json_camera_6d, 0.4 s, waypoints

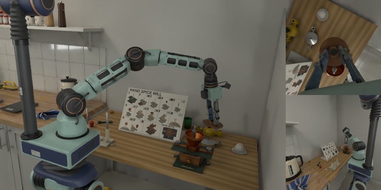R 360 121 1218, 17 91 37, 31 30 -90, 36. Base. Camera 706, 3 -96 -29
{"arm": {"position": [0.360, 0.121, 1.218], "rotation": [0.935, -0.266, 0.233, 0.310, 0.303, -0.901], "gripper": 0.036}, "base": [0.000, 0.000, 0.000]}

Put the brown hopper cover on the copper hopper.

{"arm": {"position": [0.279, 0.100, 1.204], "rotation": [0.903, -0.353, 0.246, 0.357, 0.298, -0.885], "gripper": 0.000}, "base": [0.000, 0.000, 0.000]}
